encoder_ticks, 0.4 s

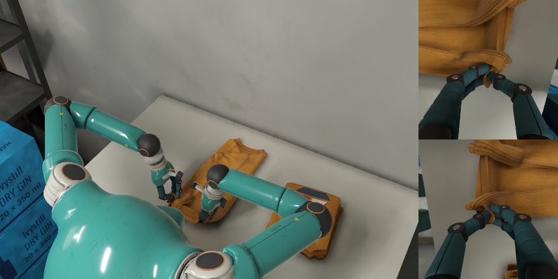R joints 85 37 -77 116 76 -72 88, 348 31 74, 1 25 -97, 99 12 4, 0, tips 0 -2 144, 12 9 148, -12 11 144. L joints 75 76 -77 133 -103 62 -97, 345 174 71, 8 -23 -97, -99 -12 -5, 0, tips 0 5 144, 12 -6 147, -12 -12 145. Torso joints 472. Camera -362 -589 1327, 55 46 -70, 60 -80 -5
3012,2474,1176,3364,2912,1227,3055,0,0,-2,144,12,9,148,-12,11,144,2902,2908,1171,3565,876,2755,943,0,0,5,144,12,-6,147,-12,-12,145,472

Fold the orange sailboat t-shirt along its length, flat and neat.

3041,2481,1208,3330,2968,1209,3014,0,0,25,126,12,-18,133,-12,-6,136,2946,2915,1194,3530,957,2779,897,0,0,-20,127,12,18,133,-12,6,136,473
